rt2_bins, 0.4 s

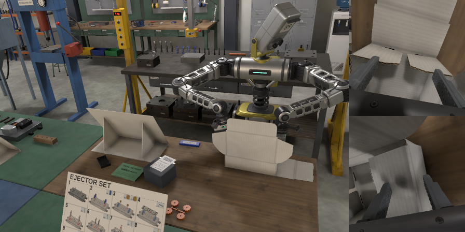R 435 -86 91, 26 33 -91, 0 -94 -35, 55. L 428 148 89, 1 -1 -100, 100 1 1, 92. Base. Camera 1689 193 939, -81 -37 -46, -38 92 -8

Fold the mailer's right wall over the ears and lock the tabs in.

0 127 131 108 85 102 125 166 128 128 128 128 128 128 39 128 128 128
